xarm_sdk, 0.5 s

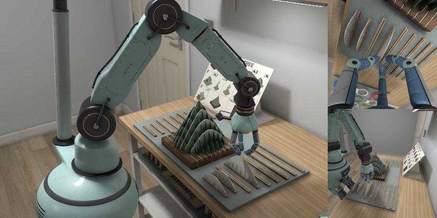R 418 -186 126, 0 0 -100, 100 0 0, 19, tips 0 -17 146, 15 9 146, -15 9 146. Base. Camera -313 -957 797, 43 79 -43, 86 -50 -5
arm.set_servo_cartesian([417.8, -185.7, 126.1, 179.9, -0.2, 90.0])
arm.set_gripper_position(112)
arm.move_thumb(0.0, -17.2, 146.0)
arm.move_index(15.2, 8.6, 146.4)
arm.move_middle(-15.0, 8.9, 146.3)
base.move(0.0, 0.0, 0.0)

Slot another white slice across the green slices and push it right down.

arm.set_servo_cartesian([418.2, -184.6, 105.0, 180.3, -0.4, 90.1])
arm.set_gripper_position(62)
arm.move_thumb(0.0, -13.2, 146.1)
arm.move_index(11.3, 6.6, 146.4)
arm.move_middle(-11.0, 6.9, 146.3)
base.move(0.0, 0.2, 0.0)
